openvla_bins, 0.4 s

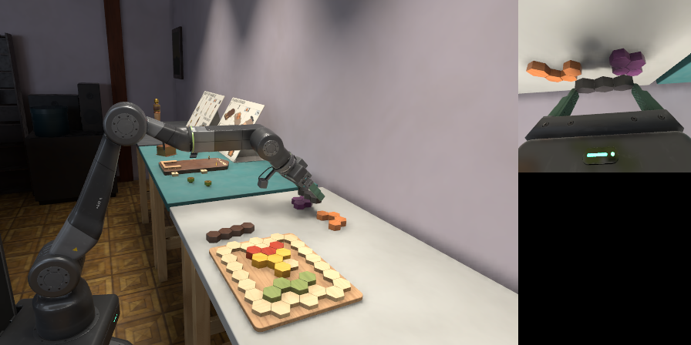R 157 55 1048, 61 60 52, -45 -28 85, 100. Camera 1245, 3 -96 -29

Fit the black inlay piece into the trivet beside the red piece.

91 146 66 128 128 128 209
